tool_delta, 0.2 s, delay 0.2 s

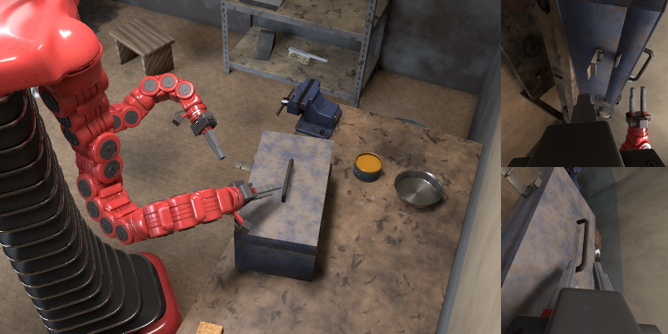R 54 1134 975, 71 41 57, 56 -82 -12, 28. L -97 1237 1203, 48 43 -76, 55 -83 -12, 0. Camera 1361, 0 73 68, 100 0 0

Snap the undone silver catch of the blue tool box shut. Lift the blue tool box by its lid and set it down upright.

R499500546499499500500 L530483535500500500500
